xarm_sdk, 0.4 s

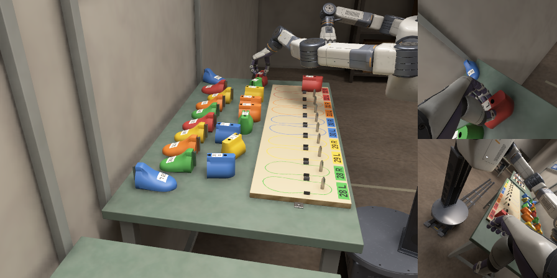R 467 -338 114, -2 0 -100, -41 91 1, 86, tips 15 -4 124, 21 97 125, 4 97 125, -13 97 122, -27 95 107. L 729 -88 47, 0 0 -100, -100 -4 0, 24, tips 15 -26 126, 21 -65 126, 4 -64 126, -12 -64 122, -28 -65 109. Base. Camera -29 1552 585, 49 -75 -45, -84 -54 -2
right.set_servo_cartesian([466.9, -338.0, 114.1, 179.5, -0.9, -155.9])
right.set_gripper_position(757)
right.move_thumb(14.9, -3.6, 124.2)
right.move_index(20.9, 96.9, 124.9)
right.move_middle(3.6, 97.0, 125.1)
right.move_ring(-12.8, 97.3, 121.6)
right.move_little(-27.1, 94.5, 107.1)
left.set_servo_cartesian([729.2, -88.3, 47.3, -179.8, -0.2, -87.6])
left.set_gripper_position(209)
left.move_thumb(15.2, -26.1, 125.6)
left.move_index(21.1, -64.9, 126.5)
left.move_middle(4.1, -64.3, 126.1)
left.move_ring(-12.5, -63.6, 121.9)
left.move_little(-27.6, -65.0, 109.4)
base.move(0.0, 0.0, 0.0)

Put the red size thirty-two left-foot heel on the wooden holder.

right.set_servo_cartesian([466.8, -338.0, 114.1, 179.4, -0.9, -155.9])
right.move_thumb(15.0, -3.5, 124.2)
right.move_index(20.9, 97.1, 124.9)
right.move_middle(3.7, 97.2, 125.1)
right.move_ring(-12.9, 97.1, 121.9)
right.move_little(-27.9, 97.6, 105.9)
left.set_servo_cartesian([728.6, -88.6, 59.7, -179.8, -0.2, -87.6])
left.set_gripper_position(51)
left.move_thumb(19.4, -65.7, 107.0)
left.move_index(19.7, -42.9, 117.0)
left.move_middle(4.1, -54.9, 121.1)
left.move_ring(-11.7, -55.2, 120.3)
left.move_little(-27.6, -61.5, 109.5)
base.move(0.0, 0.1, 0.0)
